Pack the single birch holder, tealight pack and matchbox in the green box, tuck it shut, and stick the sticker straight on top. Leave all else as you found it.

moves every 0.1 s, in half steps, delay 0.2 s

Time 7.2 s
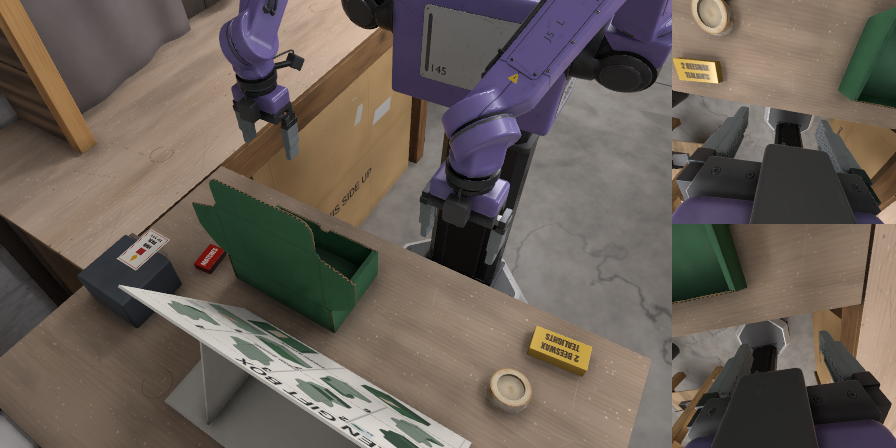C548 R458651436500600500416500555094e497542487 L536648369500600500416500555094e593547409

hold
B500500494
B500500480
R499500502 B500500464
B500500460
B500500470
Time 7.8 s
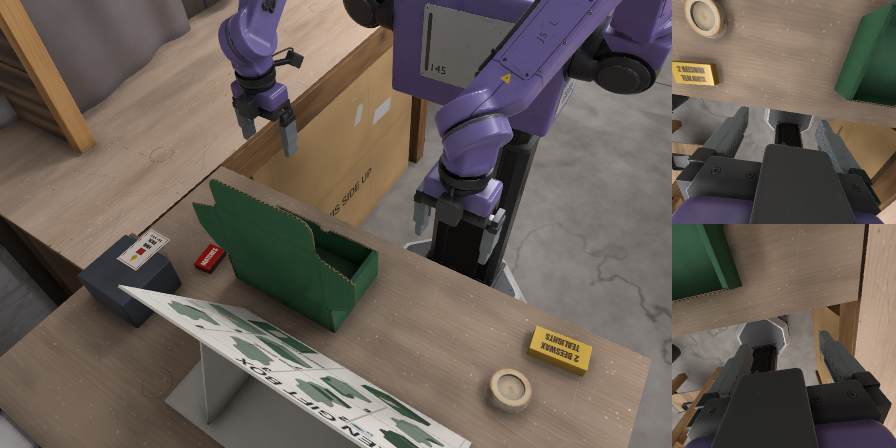C548 R456651441500600500419500559094e497542491 L531648371500600500419500559094e590547408

hold
hold
hold
hold
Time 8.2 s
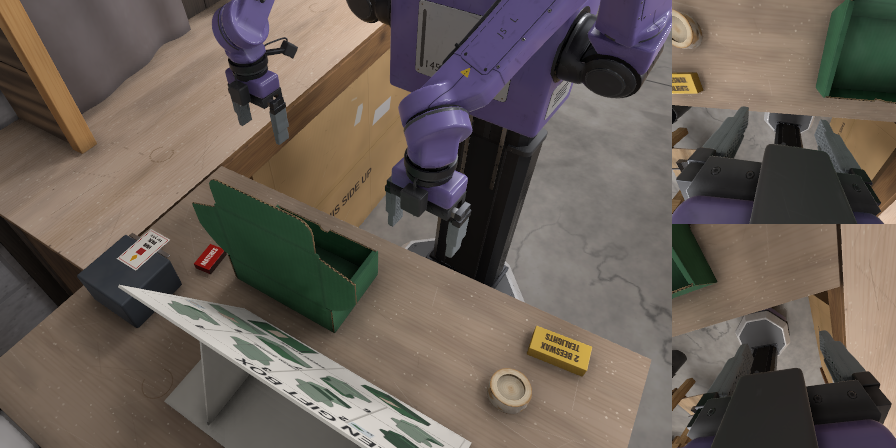C548 R453651449500600500423500564094e498542495 L524648374500600500423500563094e585547407

hold
hold
hold
L505500497
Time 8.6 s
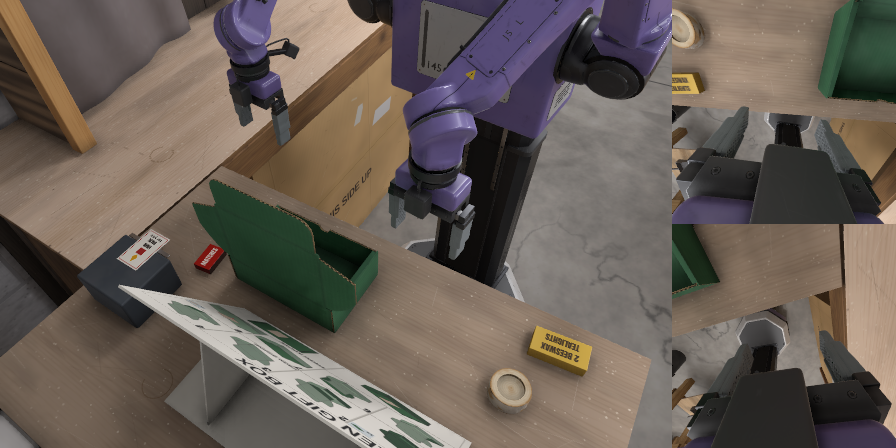C548 R453651448500600500423500563094e498542495 L524648374500600500423500563094e585547407

L511502491500502500500e514502481
L518504482500504500500e527506464
L523508473500506500500e542514444
L530510463499506502500e557522429
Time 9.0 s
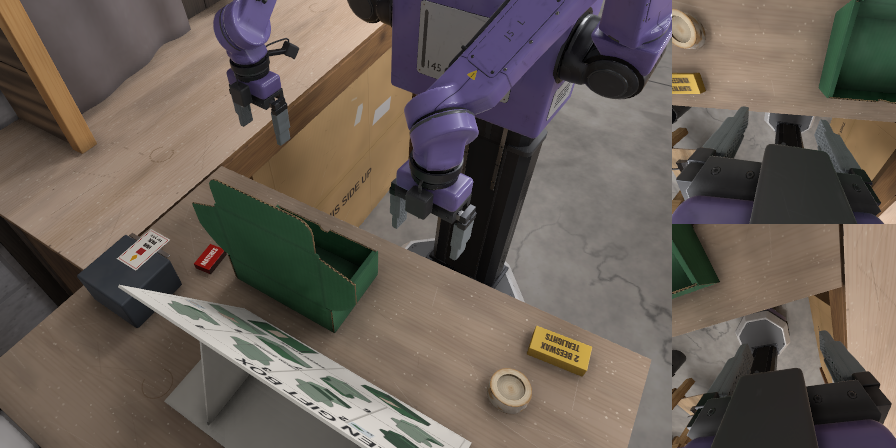C548 R453651448500600500423500563094e498542494 L525649372500600500423500564094e587547405

L537514453499506504500e571530417
L543520440496506505500e584542408
L546526430492506506500e593556405
L549532421489504509500e601570405
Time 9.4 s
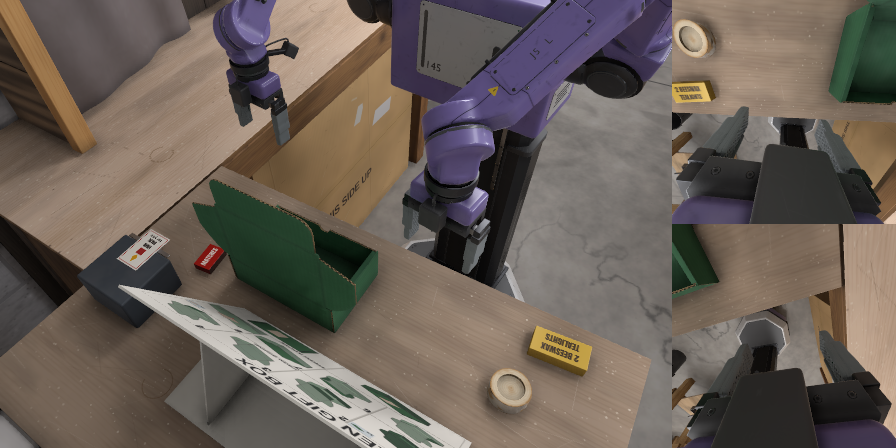C548 R453651448500600500423500563094e498542495 L531650366499600500425499567094e597551393

L549536412486500512500e609582414
L551538407483496516500e613592423
L554540403480492517500e613600438
L556540404478488516500e609602451
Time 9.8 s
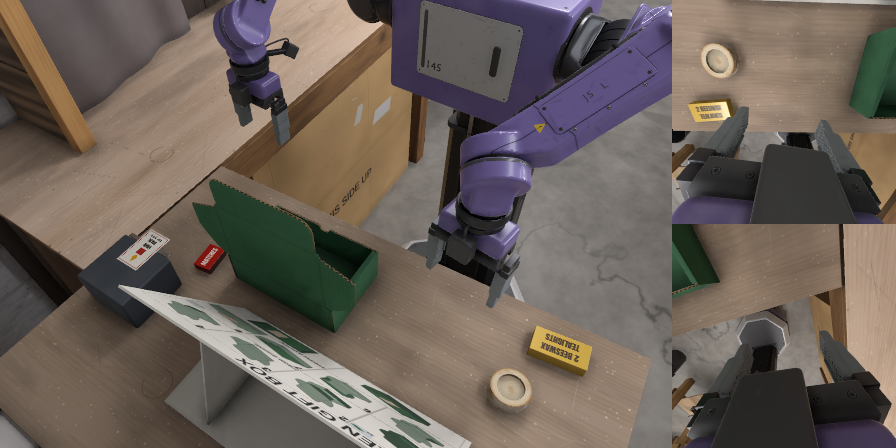C548 R453651448500600500423500563094e498542495 L538656352492600494426499568094e614563378

L556538410478484516500e600600465
L554536418479482515500e590594479
L551530428480482513500e578582490
L545526440483484509500e564572496
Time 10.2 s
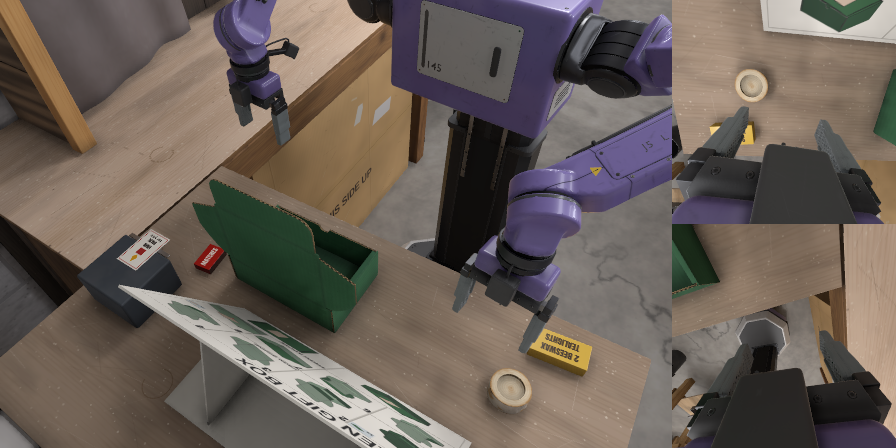C548 R453651448500600500423500563094e498542495 L548663336484597481421499561094e630579371

L537518455485488508500
L525512472490492505500
hold
hold
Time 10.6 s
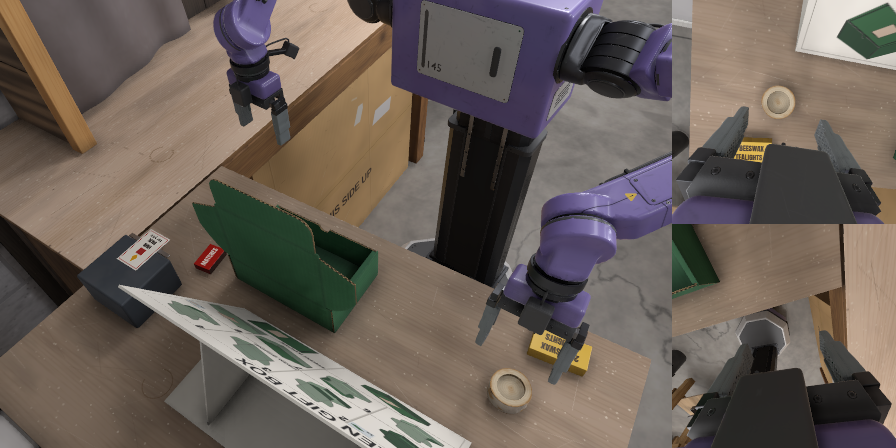C548 R453651448500600500423500563094e498542495 L553666329481594472417499556094e639589371

L501500498
hold
hold
hold
L494526492500498500488
